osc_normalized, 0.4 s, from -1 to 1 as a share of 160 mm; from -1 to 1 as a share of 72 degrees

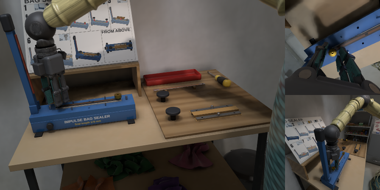R 858 56 99, -1 -1 -100, -99 -14 1, 35. Base. Camera 80 422 435, 66 -64 -40, -72 -69 -7

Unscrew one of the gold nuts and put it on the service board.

[0.001, -0.001, -0.028, 0.000, -0.005, 0.001, 0.38, 0.000, 0.000, 0.000]
